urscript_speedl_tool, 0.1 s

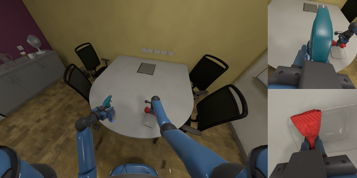R 197 861 504, 0 100 1, -40 1 -92, 18. L -185 578 381, 38 48 79, 90 0 -44, 38. Base. Camera 936, 0 71 71, 100 0 0

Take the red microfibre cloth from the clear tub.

speedl(in_tool([0.026, 0.050, -0.178, 0.18, 0.06, -0.81]), a=5) # right
rq_move(231) # right
speedl(in_tool([0.000, 0.000, 0.000, 0.00, 0.00, 0.00]), a=5) # left
rq_move(179) # left
set_base([0.000, 0.000, 0.00])
